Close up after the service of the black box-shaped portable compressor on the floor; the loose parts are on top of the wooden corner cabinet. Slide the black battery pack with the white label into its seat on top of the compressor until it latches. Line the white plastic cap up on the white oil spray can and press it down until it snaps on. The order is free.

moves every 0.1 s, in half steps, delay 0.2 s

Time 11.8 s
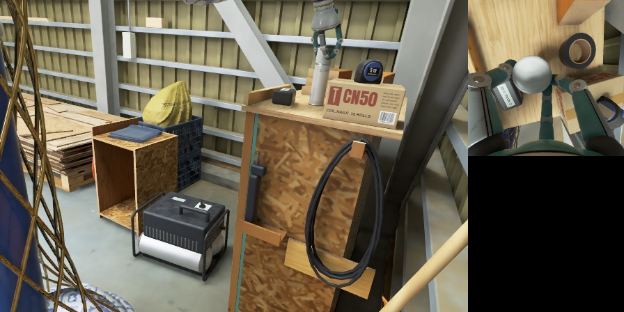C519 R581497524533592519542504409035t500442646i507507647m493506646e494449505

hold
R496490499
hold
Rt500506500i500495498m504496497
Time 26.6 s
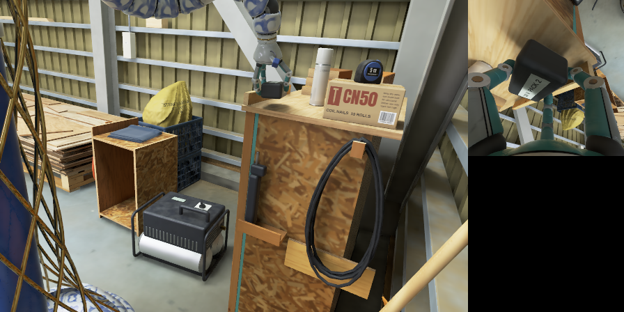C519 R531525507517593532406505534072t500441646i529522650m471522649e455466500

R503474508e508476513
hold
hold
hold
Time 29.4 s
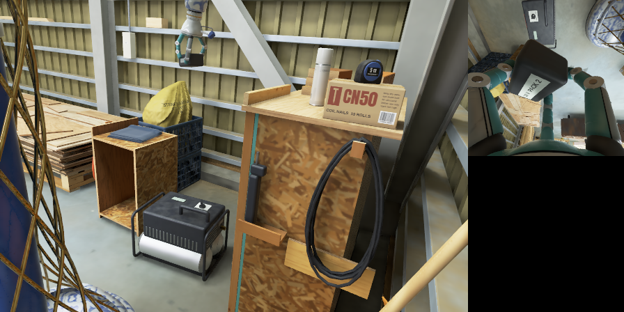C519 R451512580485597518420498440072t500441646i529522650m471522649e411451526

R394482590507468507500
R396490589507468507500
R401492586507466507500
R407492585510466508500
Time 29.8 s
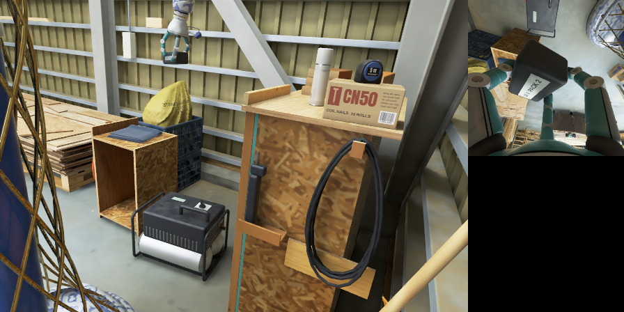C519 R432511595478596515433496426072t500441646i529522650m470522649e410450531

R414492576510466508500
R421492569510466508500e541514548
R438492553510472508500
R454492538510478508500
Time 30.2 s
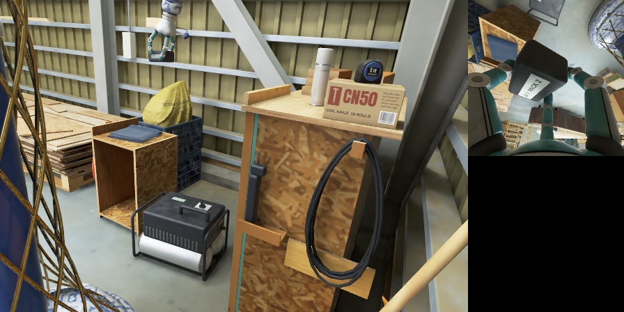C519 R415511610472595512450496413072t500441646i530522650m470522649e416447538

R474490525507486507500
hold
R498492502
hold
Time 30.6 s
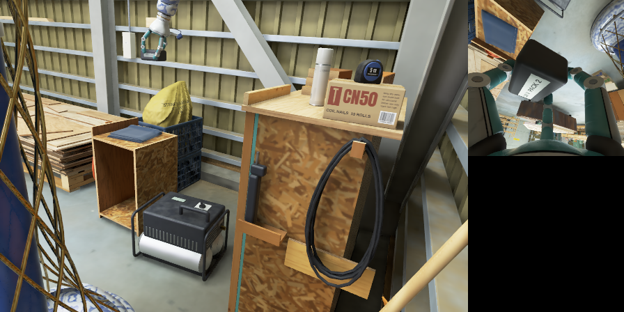C519 R406511617466594510464497407072t500441646i530522650m470522649e422448544

hold
R500494500502500500500
R500496498
R500498498
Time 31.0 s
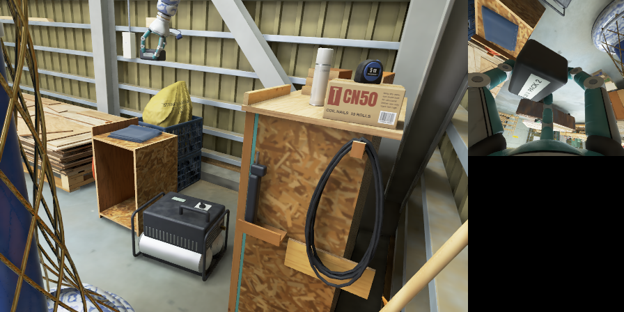C519 R406511618465593511464498407072t500441646i530522650m470522649e422448544

R500506498e502510500
R500514498e502518502
R500522498e502526500
R498528498e500534500
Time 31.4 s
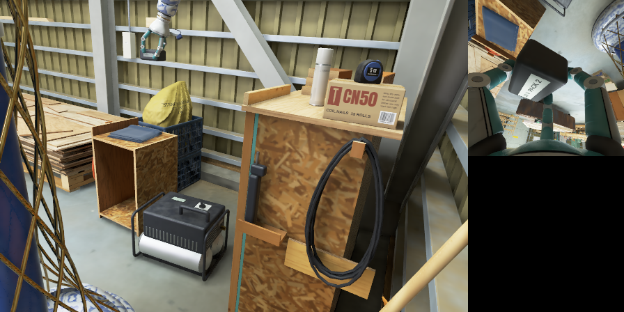C519 R406511618466593511464498407072t500441646i530522650m470522649e422449544

R498536498e500542500
R498544498e502548500
R498552498e504552501
R500558498e504556499
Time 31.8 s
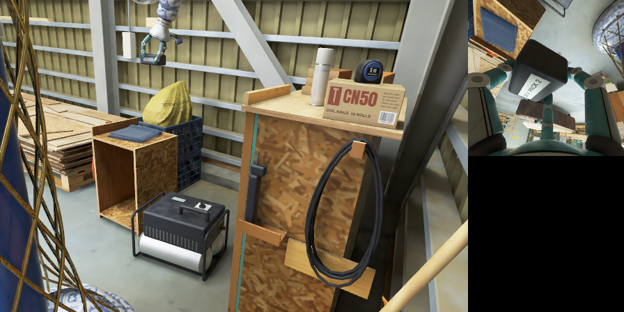C519 R406517618466593511464498407072t500441646i530522650m470522649e422454544

R500550498e502552500
R498544498e502548500
R498544498502500500500e500548500
R498546498e502550500
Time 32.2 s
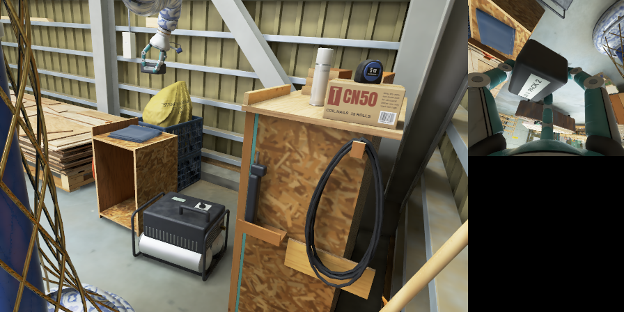C519 R406526618466593511464498407072t500441646i530522650m470522649e423464544

R500548498e502552500
R500552498e502556502
R498550498e502554502
R498552498e502556502
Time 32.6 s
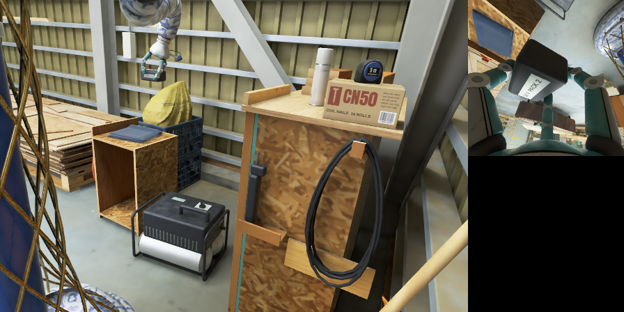C519 R406536618466593511464498407072t500441646i530522650m470522649e423472544

R498552498e502556502
R498554498e502558502
R498550498e500556502
R500550498e500556502
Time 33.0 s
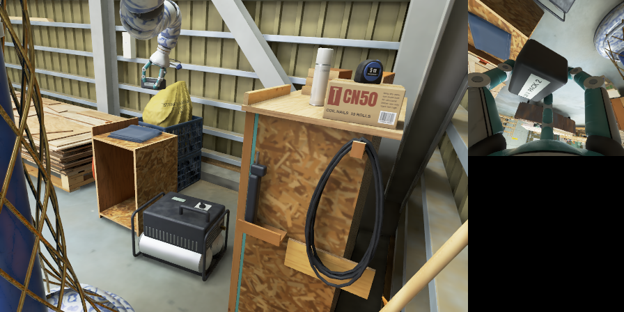C519 R406545618466593511464498407072t500441646i530522650m470522649e423482544

R500548498e502552502
R500548498e502552502
R498548498e502552502
R498548498e500554502
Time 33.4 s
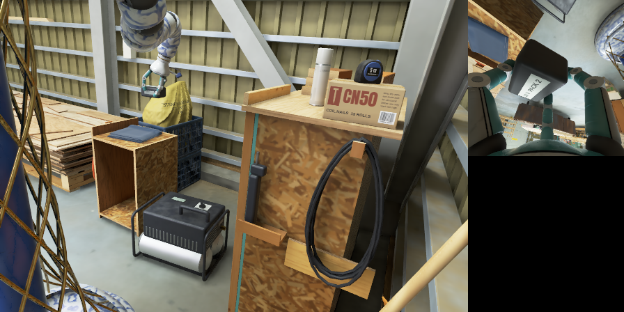C519 R406555618466593511464498407072t500441646i530522650m470522649e423492544

R498550498e502556502
R500552498e502556502
R500550498e502556502
R500552498e500558502
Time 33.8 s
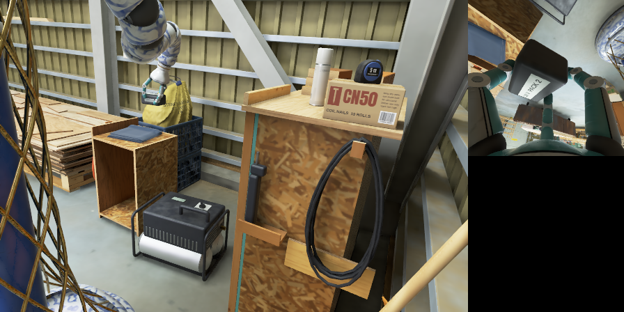C519 R406563618466593511464498407072t500441646i530522650m470522649e423501544

R498552498e500556502
R498550498e502552502
R500548498e502552502
R500548498e502554502
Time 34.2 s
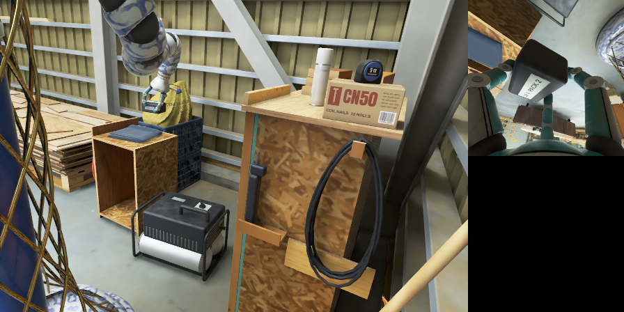C519 R406574618466593511464498407072t500441646i530522650m470522649e422511544

R500552498e502556502
R498554498e502558502
R498554498e502558502
R498552498e500558502
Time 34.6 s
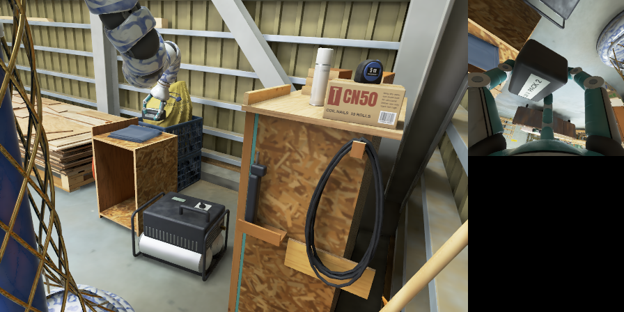C519 R406583618466593511464498407072t500441646i530522650m470522649e423520544

R500552498e500558502
R500552498e500558502
R500552498e502556502
R498552500e502556502
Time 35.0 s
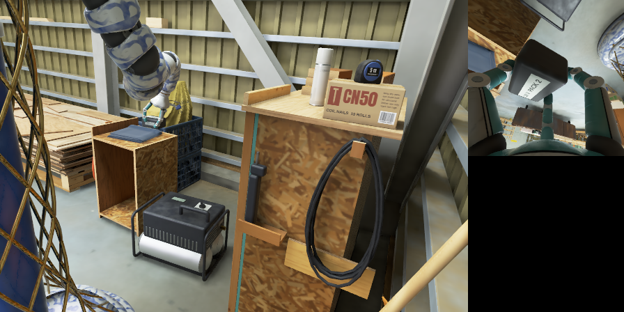C519 R406593618466593511464498407072t500441646i530522650m470522649e423530544

R500550500e500556502
R500544498e500550502
R500536498e500546502
R500528498e500538502
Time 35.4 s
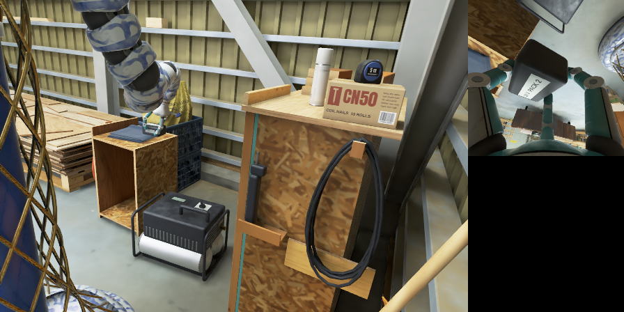C519 R406603618466593511464498407072t500441646i530522650m470522649e423540544

R498520498e498530502
R498512500e500518502
R500506500
hold
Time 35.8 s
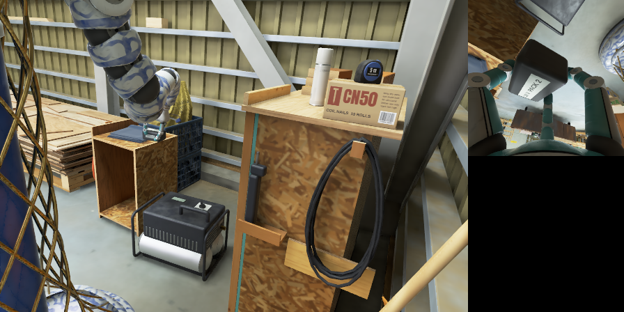C519 R406609618466593511464498407072t500441646i530522650m470522649e422547544

R500498498
hold
hold
R500498498
R500504498e502508502
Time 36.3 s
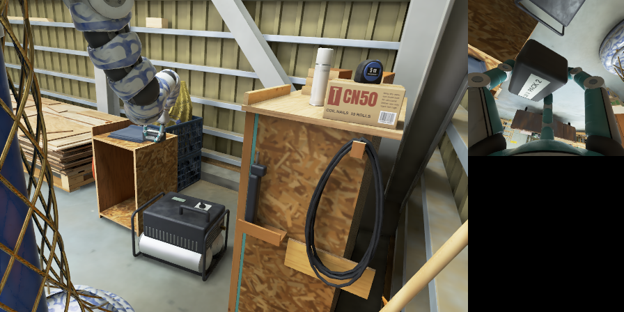C519 R406611618466593511464498407072t500441646i530522650m470522649e422548544

R500512498e502516502
R498522500e502526502
R500530500e502534502
R500540498e502542502
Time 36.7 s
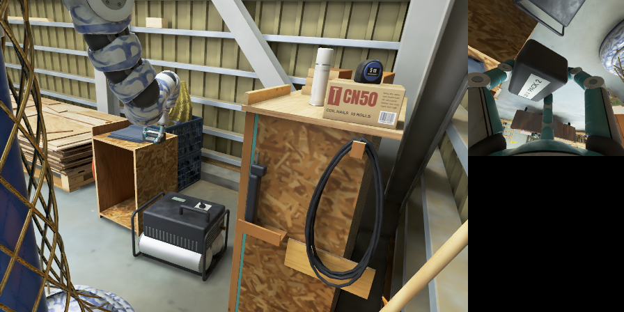C519 R406612618466593511464498407072t500441646i530522650m470522649e422549544

R500548498e502550500
R498558498e502558500
R498560498e502560502
R500558498e502560502
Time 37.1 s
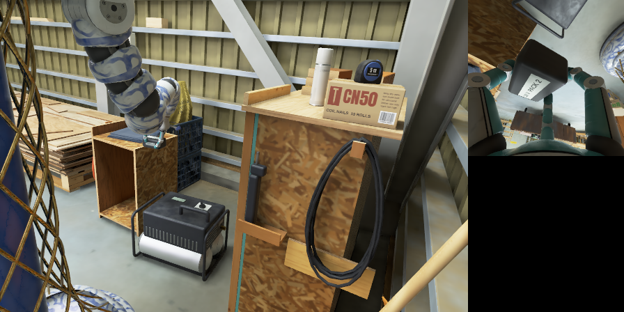C519 R406620618466593511464498407072t500441646i530522650m470522649e422556544

R500550500e500556502
R500546500e500552502
R498544498e500548502
R500544498e500548500
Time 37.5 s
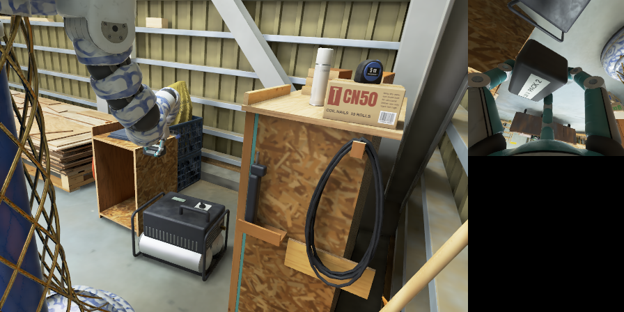C519 R406631618466593511464498407072t500441646i530522650m470522649e423566544

R500544498e502548500
R498546500e502550502
R500550500e502554502
R498548498e500554502
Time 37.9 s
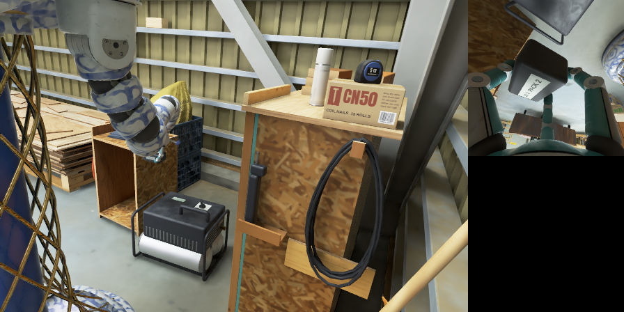C519 R406639618466593511464498407072t500441646i530522650m470522649e423575544

R500550498e500554500
R500548498e500552500
R500546500e500552502
R498544500e500550502
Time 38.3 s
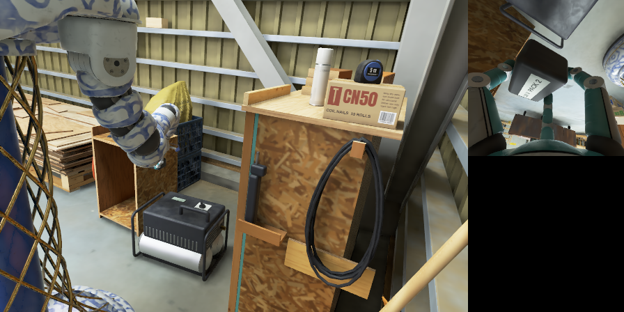C519 R406649618466593511464498407072t500441646i530522650m470522649e423584544

R498546498e500552502
R500550498e500554500
R500552498e502554500
R500550500e502556502
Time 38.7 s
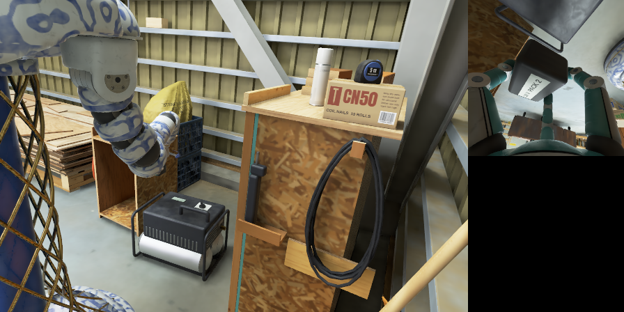C519 R406657618466593511464498407072t500441646i530522650m470522649e423593544

R500550500e500556502
R500548500e500554502
R500546498e500552500
R500548498e500554500
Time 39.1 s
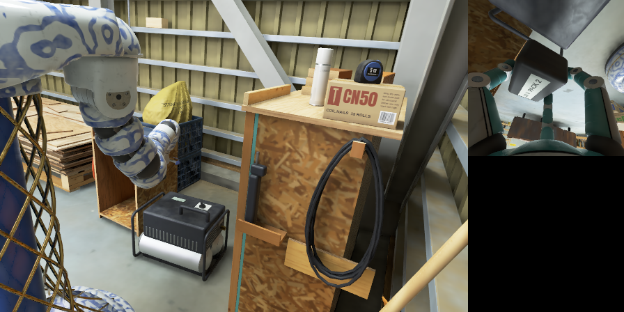C519 R406667618466593511464498407072t500441646i530522650m470522649e423603544

R500552498e500556500
R500552500e502556502
R500552500e502556502
R500550500e500556502
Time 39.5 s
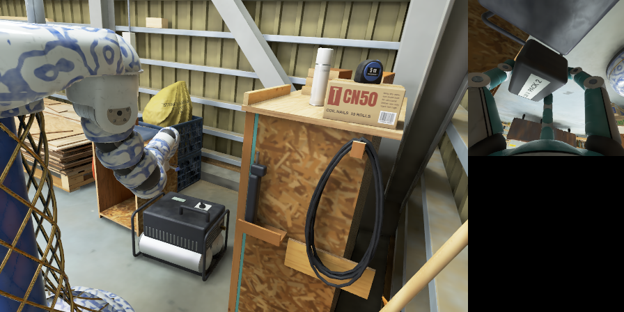C519 R406676618466593511464498407072t500441646i530522650m470522649e423612544

R500544498e498552500
R498536498e498546500
R500526498e498536500
R500516500e501524504
